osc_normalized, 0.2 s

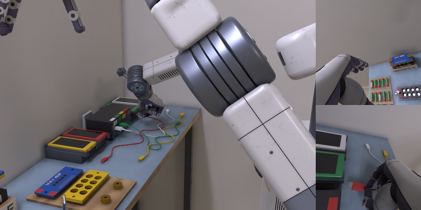R 362 -759 831, 21 -20 -96, -73 -69 -1, 0, tips 18 40 107, 19 55 108, 6 44 64, -10 43 57, -22 41 52. L 529 -50 1260, 0 0 -100, -100 0 0, 96, tips 15 12 123, 21 -106 124, 4 -106 125, -13 -107 122, -28 -104 102. Base. Camera 364 593 1337, -3 -95 -32, -100 4 0

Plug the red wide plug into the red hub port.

[0.049, 0.115, -0.013, 0.004, -0.001, 0.191, 1.00, 0.000, 0.000, 0.000, 0.000, 0.000, 0.000, 0.000, 0.000, 0.007, 0.000, 0.000, 0.000, -0.003, -0.007, 0.003, 0.000, 0.000, 0.000, 0.000, 0.000, 0.000, -1.00, 0.000, 0.000, 0.000, 0.000, 0.000, 0.000, 0.000, 0.000, 0.000, 0.000, 0.000, 0.000, 0.000, 0.000, 0.000, 0.000, 0.000, 0.000]
